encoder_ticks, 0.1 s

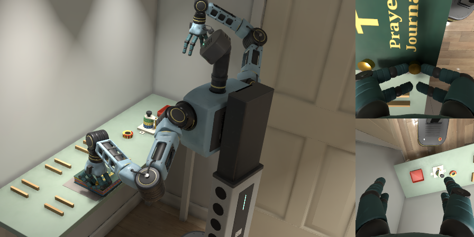R joints 149 49 -114 89 127 -114 -50, 406 -269 415, 0 0 -100, 0 100 0, 112, tips 19 -66 131, 19 66 131, -19 66 131, -19 -66 131. L joints -56 48 52 133 -118 99 -160, 245 464 31, -2 8 -100, -97 -23 0, 16, tips 19 16 108, 19 -16 109, -19 -11 106, -19 10 106. Torso joints 644. Base. Camera -856 1266 1104, 58 -66 -48, -72 -69 8
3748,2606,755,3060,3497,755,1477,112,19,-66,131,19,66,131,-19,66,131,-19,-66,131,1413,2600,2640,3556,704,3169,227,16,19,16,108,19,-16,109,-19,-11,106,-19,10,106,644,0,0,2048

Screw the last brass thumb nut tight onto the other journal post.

3748,2606,755,3060,3497,755,1477,112,19,-66,131,19,66,131,-19,66,131,-19,-66,131,1419,2597,2640,3557,705,3179,263,17,19,18,108,19,-17,109,-19,-12,106,-19,11,106,644,0,0,2048
